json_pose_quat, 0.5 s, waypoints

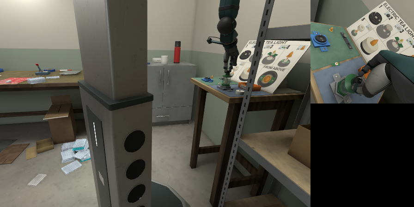R 568 2 907, 0 0 -100, 100 -2 0, 14, tips 17 26 124, 16 64 126, 7 45 69. Base. Camera -270 -431 1034, 58 73 -36, 79 -61 2
{"arm": {"position": [0.568, 0.002, 0.907], "rotation": [0.001, 0.715, 0.699, 0.000], "gripper": 0.014, "thumb": [0.017, 0.026, 0.124], "index": [0.016, 0.064, 0.126], "middle": [0.007, 0.045, 0.069]}, "base": [0.000, 0.000, 0.000]}

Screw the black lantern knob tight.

{"arm": {"position": [0.566, 0.002, 0.903], "rotation": [0.001, 0.716, 0.698, 0.000], "gripper": 0.010, "thumb": [0.015, 0.031, 0.124], "index": [0.016, 0.063, 0.125], "middle": [0.007, 0.043, 0.074]}}
